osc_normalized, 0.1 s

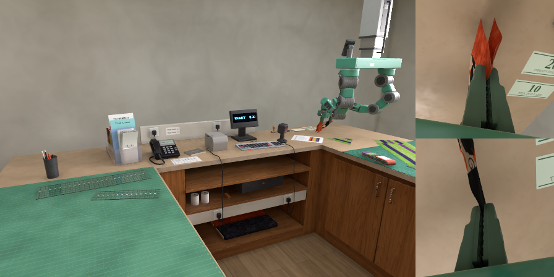R 460 -155 95, 20 8 -98, 98 -2 20, 2. L 463 -39 95, 20 -9 -98, 98 -2 20, 2. Base. Camera -1545 2276 688, 87 -43 -26, -44 -90 0

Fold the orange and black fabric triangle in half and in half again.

[-0.038, 0.000, -0.014, -0.001, -0.104, 0.000, 1.00, -0.039, 0.001, -0.013, -0.003, -0.104, 0.000, 1.00, 0.000, 0.000, 0.000]
